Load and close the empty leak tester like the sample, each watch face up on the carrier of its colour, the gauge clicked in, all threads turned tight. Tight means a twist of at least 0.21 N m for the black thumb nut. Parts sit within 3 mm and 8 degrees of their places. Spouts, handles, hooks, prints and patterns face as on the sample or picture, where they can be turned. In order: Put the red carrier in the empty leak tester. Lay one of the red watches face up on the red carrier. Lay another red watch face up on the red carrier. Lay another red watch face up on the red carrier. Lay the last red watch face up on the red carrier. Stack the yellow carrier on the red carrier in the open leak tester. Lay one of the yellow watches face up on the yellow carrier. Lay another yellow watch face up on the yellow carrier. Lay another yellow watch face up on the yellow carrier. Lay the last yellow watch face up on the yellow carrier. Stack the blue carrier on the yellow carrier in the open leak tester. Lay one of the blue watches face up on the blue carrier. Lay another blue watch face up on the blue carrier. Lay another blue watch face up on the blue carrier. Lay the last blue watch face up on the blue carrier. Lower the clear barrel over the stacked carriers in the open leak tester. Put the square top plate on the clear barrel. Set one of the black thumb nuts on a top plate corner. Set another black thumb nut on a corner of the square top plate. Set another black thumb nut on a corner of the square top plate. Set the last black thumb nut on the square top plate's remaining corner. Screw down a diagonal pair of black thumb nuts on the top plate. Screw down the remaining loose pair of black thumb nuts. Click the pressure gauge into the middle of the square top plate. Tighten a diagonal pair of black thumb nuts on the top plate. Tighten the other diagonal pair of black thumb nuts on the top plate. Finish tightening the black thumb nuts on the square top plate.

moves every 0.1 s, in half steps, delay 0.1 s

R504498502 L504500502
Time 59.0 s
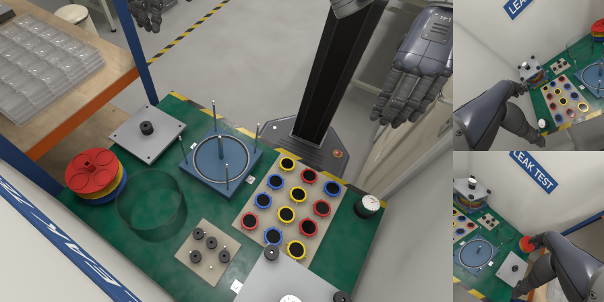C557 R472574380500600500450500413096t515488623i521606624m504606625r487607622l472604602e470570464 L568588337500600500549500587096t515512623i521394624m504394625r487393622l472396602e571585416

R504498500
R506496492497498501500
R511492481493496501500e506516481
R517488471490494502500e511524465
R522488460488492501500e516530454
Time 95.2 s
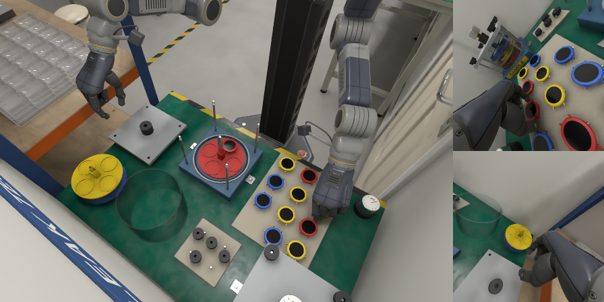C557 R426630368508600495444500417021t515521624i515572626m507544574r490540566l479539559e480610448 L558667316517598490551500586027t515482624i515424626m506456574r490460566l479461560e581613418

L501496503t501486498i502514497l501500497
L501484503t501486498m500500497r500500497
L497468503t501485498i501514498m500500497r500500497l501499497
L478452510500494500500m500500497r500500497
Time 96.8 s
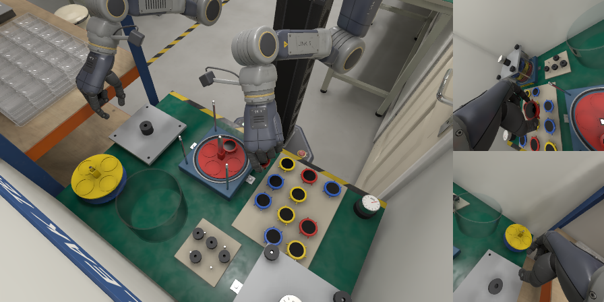C557 R426630368508600495444500417021t515521624i515572626m507544574r490540566l479539559e480610448 L514632333521598499506500600024t515480624i515426626m506455563r490458557l478459551e568612397

L411482537502474501500
L411494537500474500500
L419506534500478500500
L451524522502486501500
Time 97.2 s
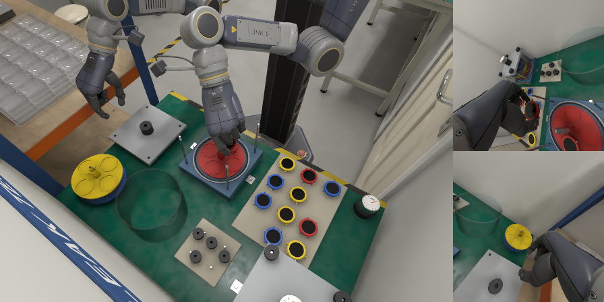C557 R426630368508600495444500417021t515521624i515572626m507544574r490540566l479539559e480610448 L495628341521598503486500599024t515480624i515426626m506455563r490458556l478459551e550605389

L483536510
L499528502
L502514501
L502504501499500502500
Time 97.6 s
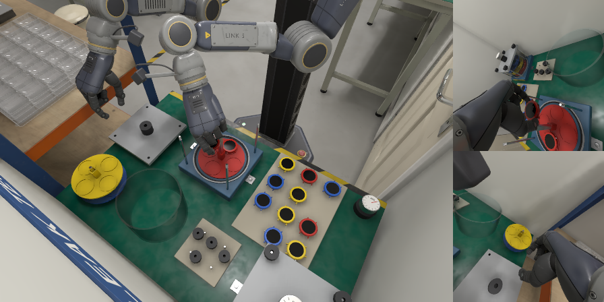C557 R425630368508600495444500417021t515521624i515572626m507544574r490540566l479539559e480610448 L487634344521598505480500598024t515480624i515426626m506455563r490458556l478459551e545602389

hold
hold
hold
hold
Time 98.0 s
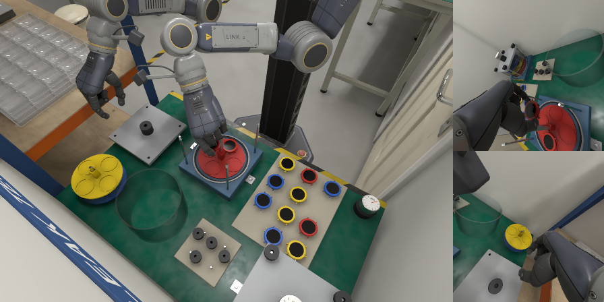C557 R426630368508600495444500417021t515521624i515572626m507544574r490540566l479539559e480610448 L487634344520598504480500598024t515480624i515426626m506455563r490458556l478459551e545603389

hold
L504498500
L506498501
hold
hold
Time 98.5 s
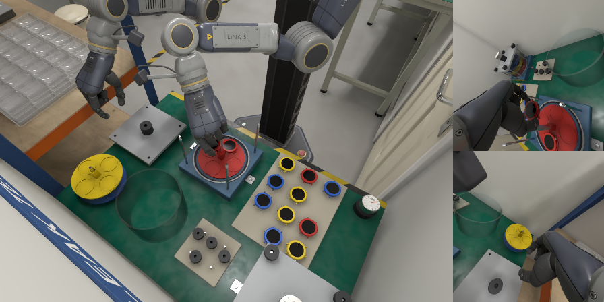C557 R426630368508600495444500417021t515521624i515572626m507544574r490540566l479539559e480610448 L488634343520598504480500598024t515480624i515426626m506455563r490458556l478459551e546603389

hold
L500514500t500489498i501512498
L500530500t500490498i501511498
L501546503t500491498i501510498
L501556503t500492499i501509499
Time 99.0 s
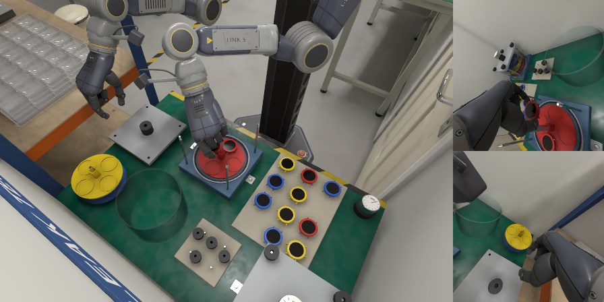C557 R426630368508600495444500417021t515521624i515572626m507544574r490540566l479539559e480610448 L488637343520598504480500598025t515480624i515426625m506455563r490458556l478459551e546603390

L502560501i501508499
L502560501t500492499
L502556501
L502550501i501507499m500500501
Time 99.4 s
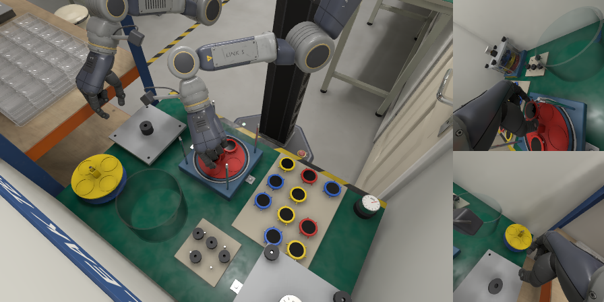C557 R426630368508600495444500417021t515521624i515572626m507544574r490540566l479539559e480610448 L487651343521598504480500598025t515481624i515426626m506455563r490458556l478459551e547604391

L502538501t501493499
L502524501
L502512501r500500501
L502506501t500493499l500500501
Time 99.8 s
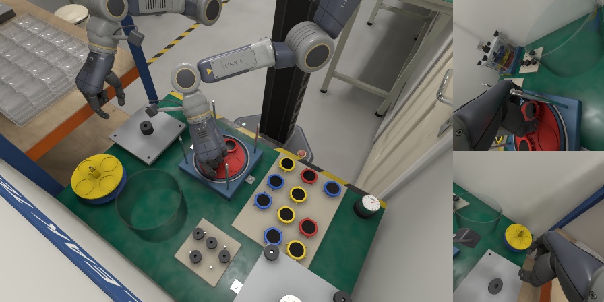C557 R426630368508600495444500417021t515521624i515572626m507544574r490540566l479539559e480610448 L487659343520598504480500598025t515481624i515426626m506455563r490458556l478459551e547604391

hold
hold
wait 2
Lt500495499i500505499
Lt500498500i500502500
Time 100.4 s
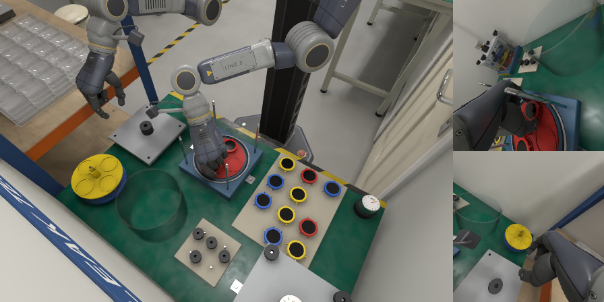C557 R426630368508600495444500417021t515521624i515572626m507544574r490540566l479539559e480610448 L487660343520598504480500598026t515481624i515425625m506455563r490458557l478459552e547604391

Lt500501500i500499500
Lt500502500i500498500
Lt500503500i500497500
Lt500504500i500496500
Lt500504500i500495500m500501505r500501504l500501502
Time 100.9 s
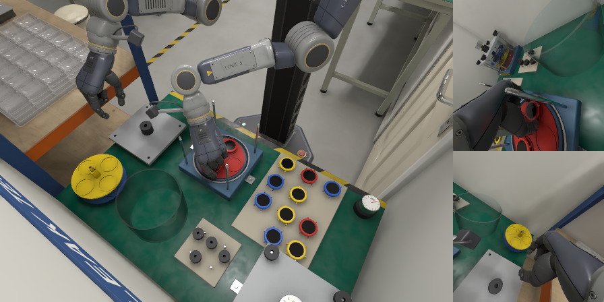C557 R426630368508600495444500417021t515521624i515572626m507544574r490540566l479539559e480610448 L487660343520598504480500598030t515484624i515422626m506455563r490458557l478459552e547604391

Li500497500m500500506l501503503
Lm500500506l501502504
Lm500500505r500500502l500500502
Lm500501504r500500502l500500502
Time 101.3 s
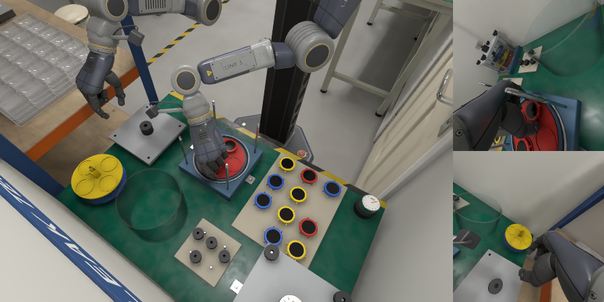C557 R426630368508600495444500417021t515521624i515572626m507544574r490540566l479539559e480610448 L487660343520598504480500598035t514487624i515419626m506456570r490459561l479461556e547604391

L504490502m500501503r500500502l501501502
L504482502m500500502r500500502l501501503
L502474501r500500502
L502464501
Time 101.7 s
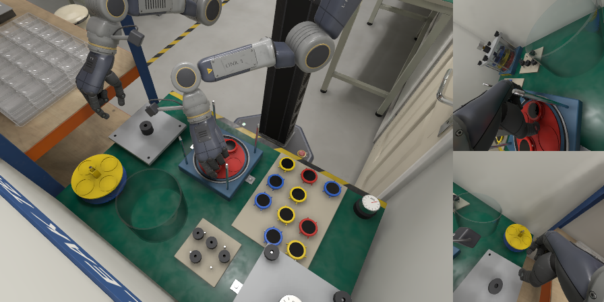C557 R426630368508600495444500417021t515521624i515572626m507544574r490540566l479539559e480610448 L487658343520598504480500598034t514487624i515419626m506457574r490459564l479462558e548604391

L502442501r500501501l500499501
L502422501r500501501
L502408501
L506406501500502500500
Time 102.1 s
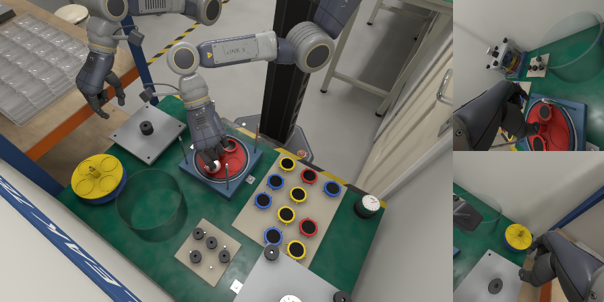C557 R426630368508600495444500417021t515521624i515572626m507544574r490540566l479539559e480610448 L487644343520598504480500598034t514487624i515419626m506456574r490460566l479461560e547604391

L518416499502508501500
L533434499503516503500
L549464498504526506500
L563490495505532509500
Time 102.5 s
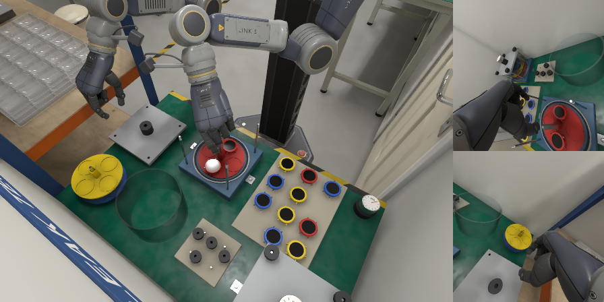C557 R425630368508600495444500417021t515521624i515572626m507544574r490540566l479539559e480610448 L492628343518598504489498599034t515487624i515419626m506456574r490460566l479461560e549604389

L568504495507534510500
L565508496507534510500
L561512496505534509500
L560516498505536509500
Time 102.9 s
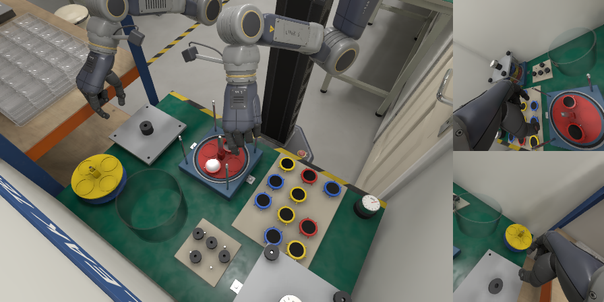C557 R426630368508600495444500417021t515521624i515572626m507544574r490540566l479539559e480610448 L506629342512599505515493599034t515487624i515419626m506456574r490460566l479461560e565611396

L558524497505536509500
L556528496505534509500
L556530496505534509500
L554532496505534509500
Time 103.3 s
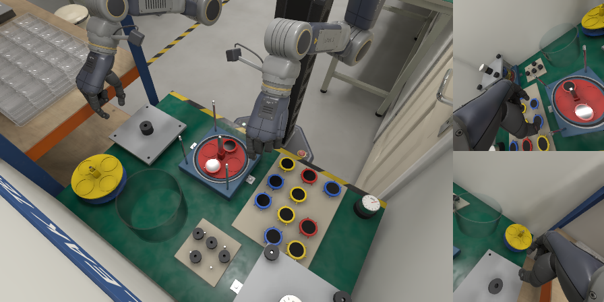C557 R426630368508600495444500417021t515521624i515572626m507544574r490540566l479539559e480610448 L518634341507600506541492591034t515487624i515419626m506456574r490460566l479461560e578614407

L554534497507534510500
L554534497507536510500
L554534496504536511500
L554534496504534511500
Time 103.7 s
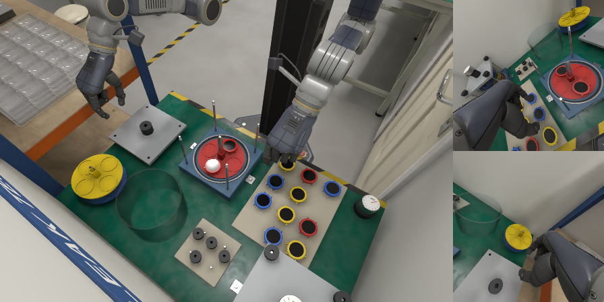C557 R426630368508600495444500417021t515521624i515572626m507544574r490540566l479539559e480610448 L529642340501600510564492576034t515487624i515419626m506456574r490460566l479461560e583613417

L554532497505534509500
L554532497505536509500
L554534496505536509500
L553534495505536509500
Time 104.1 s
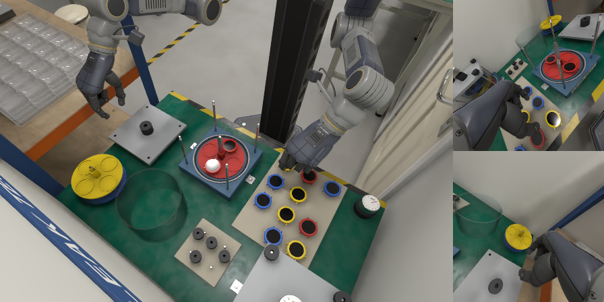C557 R426630368508600495444500417021t515521624i515572626m507544574r490540566l479539559e480610448 L541649340497599514582495557034t515487624i515419626m506456574r490460566l479461560e582613419

L552532497505536509500
L549532498505534509500
L540532498506526507500
L529528500505518504500
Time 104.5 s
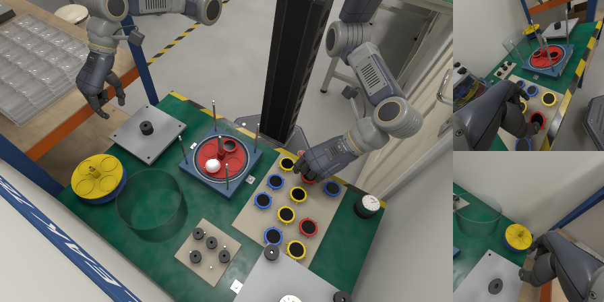C557 R426630368508600495444500417021t515521624i515572626m507544574r490540566l479539559e480610448 L552656339494598519594499534034t515487624i515419626m506456574r490460566l479461560e578614411

L515520500501510503500
L506510501
hold
hold
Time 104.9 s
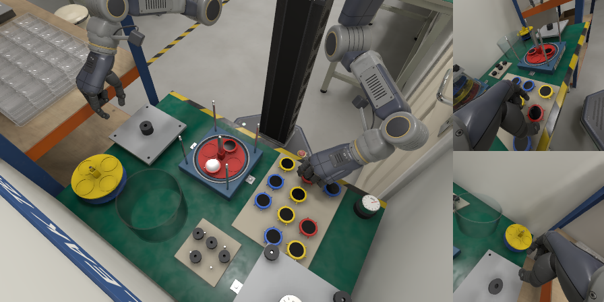C557 R426630368508600495444500417021t515521624i515572626m507544574r490540566l479539559e480610448 L555660338493598520596501528034t515487624i515419626m506456574r490460566l479461560e577614407

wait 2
L499500502
L498500504
hold
L499498502
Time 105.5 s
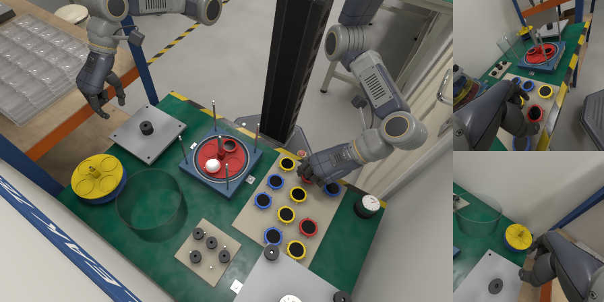C557 R426630368508600495444500417021t515521624i515572626m507544574r490540566l479539559e480610448 L554661339494598520596500528034t515487624i515419626m506456574r490460566l479461560e577614408

hold
hold
L500508500t500497500i500503500
L500518500t501493499i501507499m500500498r500500498l500500498
L501522503t500498500i500502500m500501500r500500501l501500500
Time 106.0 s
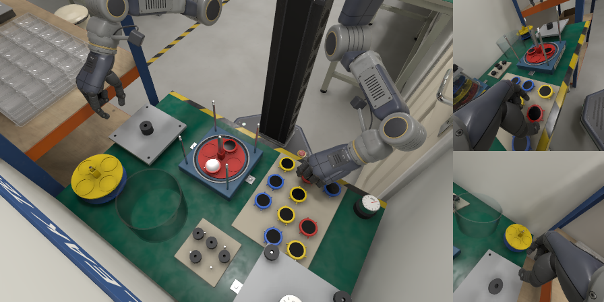C557 R426630368508600495444500417021t515521624i515572626m507544574r490540566l479539559e480610448 L554662338494598520596500528032t515486624i515421626m506456574r490460566l479461560e577614408

L501524503t500501500i500499500m500500501r500500501l500500501
L501520503m500500501l500500501
L502516501
hold
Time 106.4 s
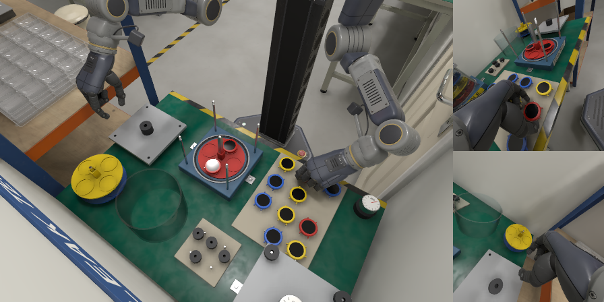C557 R426630368508600495444500417021t515521624i515572626m507544574r490540566l479539559e480610448 L554667339494598520596500528031t515485624i515421625m506457574r490460566l479461560e577614408

hold
hold
Lt500495500i500505500
L499500502
Lt500495500i500505500
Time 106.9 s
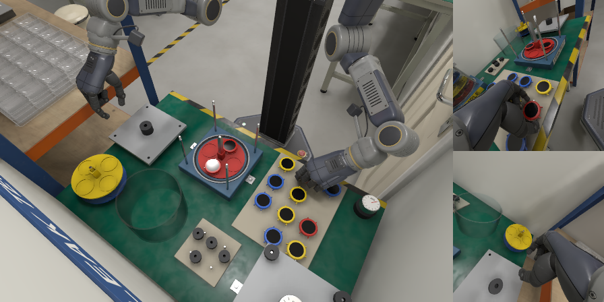C557 R426630368508600495444500417021t515521624i515572626m507544574r490540566l479539559e480610448 L554667338494598520596500528030t515484624i515422625m506457574r490460566l479461560e577614408

Lt500499500i500501500
Lt501494499i501506499m500500499r500500499l500500499
Lt501488498i501512498m500500497r500500497l501500497
Lt501486497i501514497m500500497
Lt501487498m500500497r500500497l501500497
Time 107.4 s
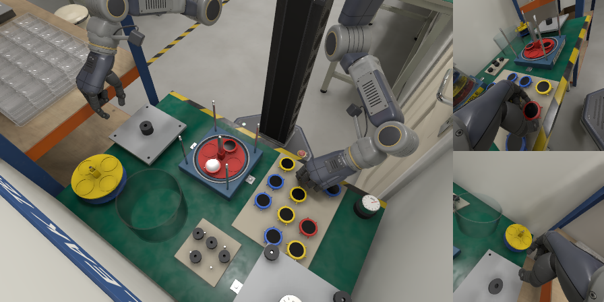C557 R426630368508600495444500417021t515521624i515572626m507544574r490540566l479539559e480610448 L554667338494598520596500528025t515481624i515426625m506457573r490460565l479461559e577614408

L501490503t501486498i502515497m500500497r500500497
L501474503m500500497r500500497l500500498
L489456504500496500500m500500497r500500497l500500498
L469440506501490498500
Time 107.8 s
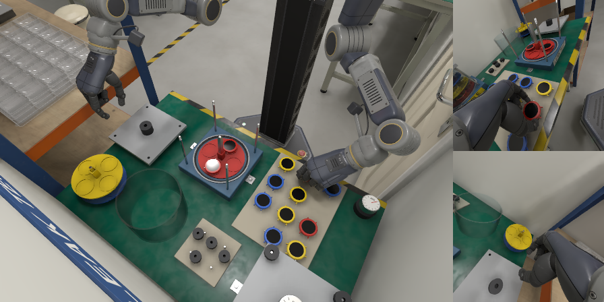C557 R426630368508600495444500417021t515521624i515572626m507544574r490540566l479539559e480610448 L554665338494598520596500529024t515481624i515426625m506456569r490460561l479461555e577614408

L450432509500484500500t501485497m500500497r500499497l500499498
L435430513500480500500
L426430513500478500500m500500497l500499498
L424430514500478500500m500499498r499499498
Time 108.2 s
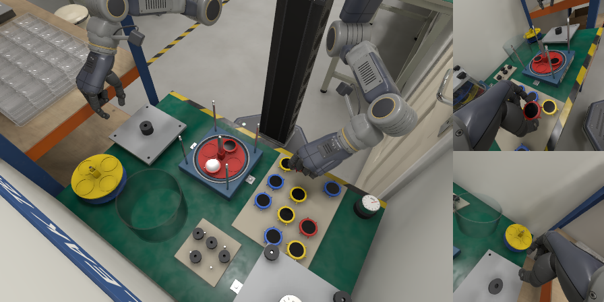C557 R426630368508600495444500417021t515521624i515572626m507544574r490540566l479539559e480610448 L544651340492598519592500539024t515481624i515426625m506456565r491459558l479460553e578614412

L426430513500478500500
L426430513499478502500
L422436514499476502500m500499499r500498499l500499499
L417446514502476501500
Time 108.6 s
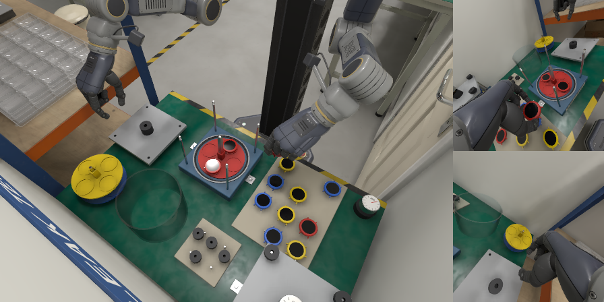C557 R426630368508600495444500417021t515521624i515572626m507544574r490540566l479539559e480610448 L527636342489598517584500553025t515481624i515426625m506455564r490458556l478459552e580614413

L412464516502476501500
L408484516499476502500
L425510515499482502500
L461532509
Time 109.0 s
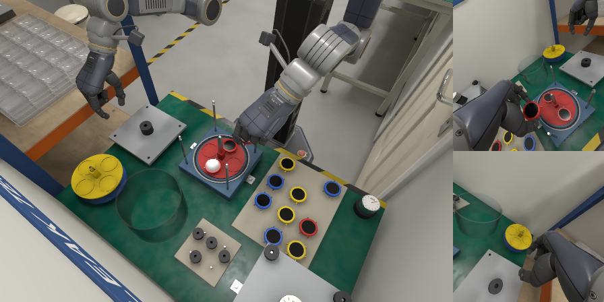C557 R426630368508600495444500417021t515521624i515572626m507544574r490540566l479539559e480610448 L507628345486598515574500568025t515481624i515426625m506455563r490457555l478458551e578614407

L489536504500496500500
L502520501
L502506501
hold
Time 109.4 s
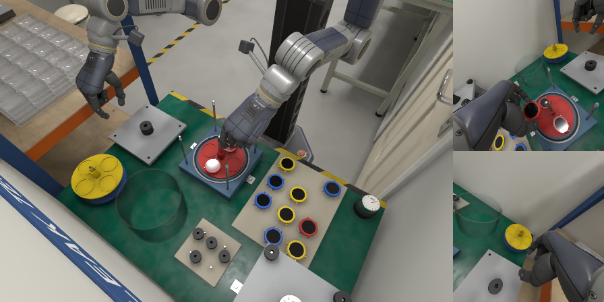C557 R426630368508600495444500417021t515521624i515572626m507544574r490540566l479539559e480610448 L502634346486598515570500571025t515481624i516426625m506455563r490457555l478458551e578614408

L502500501
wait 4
L504498502
hold
hold
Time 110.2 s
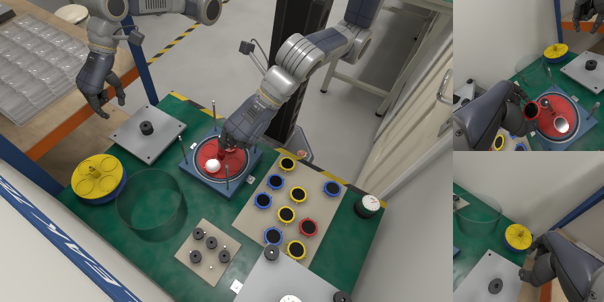C557 R426630368508600495444500417021t515521624i515572626m507544574r490540566l479539559e480610448 L502634346485598515570500571025t515481624i516426625m506455563r490457555l478458551e578614408

hold
L502514501t501488498i501512498
L502530501t501489498i501511498
L502546501t500490499i500510499
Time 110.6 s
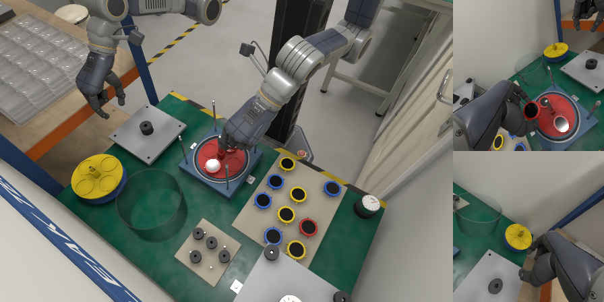C557 R426630368508600495444500417021t515521624i515572626m507544574r490540566l479539559e480610448 L502636346486598515570500571025t515481624i515426625m506455563r490457555l478458551e579614409

L502556501t500491499i500509499
L502562501i501509499
L502562501t500492499
L501558503i501508499
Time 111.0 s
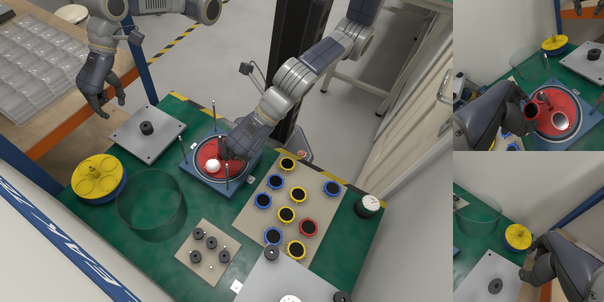C557 R426630368508600495444500417021t515521624i515572626m507544574r490540566l479539559e480610448 L502649346486598515570500571026t515481624i515426626m506455563r490457555l478458551e581614411

L501550503r500500501
L501536503m500501501l500500501
L502524501
L502514501
